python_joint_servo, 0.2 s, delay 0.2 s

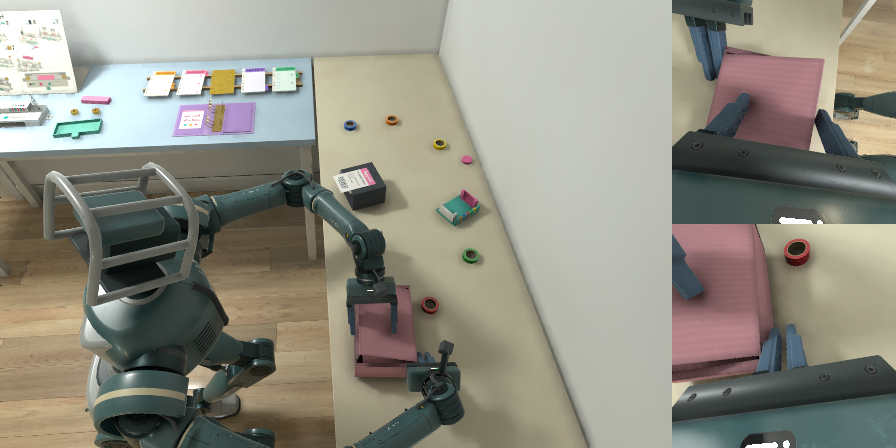R joints 83 28 -85 55 -52 66 -69, 616 -80 38, 4 74 -67, 100 -6 0, 9. L joints 85 26 -75 89 -79 70 -36, 499 -22 94, 3 -58 -81, -99 8 -9, 86. Torso joints 245. Base. Camera 373 -520 1090, 5 64 -77, 100 -8 0
right.servo_j([1.456, 0.480, -1.488, 0.962, -0.902, 1.159, -1.211])
right.gripper.move(0.009)
left.servo_j([1.484, 0.453, -1.313, 1.546, -1.385, 1.230, -0.622])
left.gripper.move(0.086)
torso.move(0.245)
base.move(0.000, 0.000, 0.000)

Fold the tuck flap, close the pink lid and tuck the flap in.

right.servo_j([1.456, 0.484, -1.489, 0.967, -0.902, 1.158, -1.209])
left.servo_j([1.471, 0.389, -1.305, 1.393, -1.256, 1.350, -0.643])
